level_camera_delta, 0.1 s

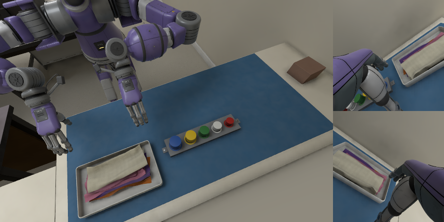R -402 497 229, 2 100 -8, 35 -8 -93, 96, tips 15 -12 123, 21 106 124, 4 106 125, -13 107 122. L -164 496 319, 3 100 -9, -35 10 93, 96, tips 15 12 123, 21 -106 124, 4 -106 125, -13 -107 122. Base. Camera 674, -7 84 53, 100 9 0

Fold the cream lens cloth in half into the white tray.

R488492522500500500500t500500500i500500500m500500500r500500500 L502493527499500500500t500500501i500500500m500500500r500500501
